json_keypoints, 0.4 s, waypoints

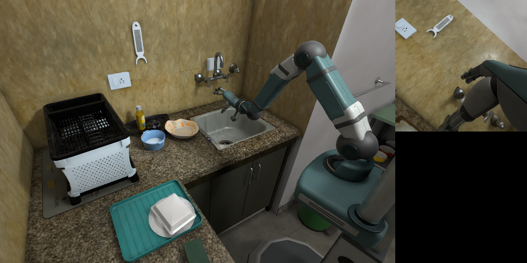R 718 -20 214, 80 -5 -60, 60 -3 80, 96, tips 15 -12 123, 21 105 125, 4 106 125. Base. Camera -20 775 762, 62 -54 -57, -65 -76 1
{"arm": {"points": [622.3, -14.8, 286.0, 683.6, -18.5, 167.7, 753.0, -21.9, 260.7], "thumb": [15.3, -12.3, 123.0], "index": [21.2, 104.7, 124.6], "middle": [4.1, 106.3, 125.3]}, "base": [0.0, 0.0, 0.000]}

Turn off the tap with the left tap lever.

{"arm": {"points": [613.8, -9.5, 288.8, 674.9, -12.9, 170.5, 744.4, -16.2, 263.2], "thumb": [15.3, -12.1, 123.0], "index": [21.3, 106.2, 124.4], "middle": [3.6, 106.0, 125.0]}, "base": [0.0, 0.0, -0.001]}
